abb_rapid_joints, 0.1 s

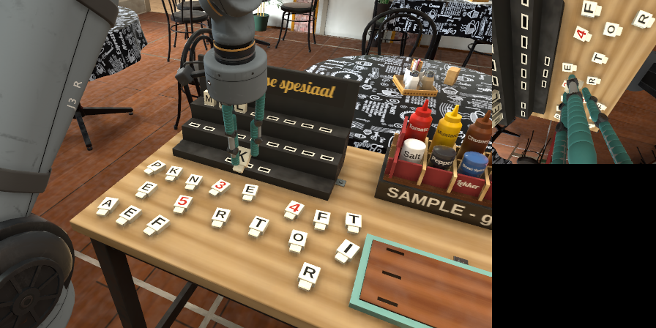R joints -2 4 32 88 -14 60 12, 663 -1 137, 15 2 -99, -51 -85 -10, 35. Torso joints 712. Base. Camera 153 -252 511, 74 35 -58, 43 -90 1
MoveAbsJ [-1.8,3.5,31.8,88.0,-14.4,60.2,12.3], vmax, fine, tool0;
g_MoveTo 35.3;
Set_torso [711.9];
Set_base [0.0,0.0,0.0];

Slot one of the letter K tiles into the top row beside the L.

MoveAbsJ [-4.6,4.3,29.4,91.1,-9.1,43.5,18.6], vmax, fine, tool0;
g_MoveTo 26.5;
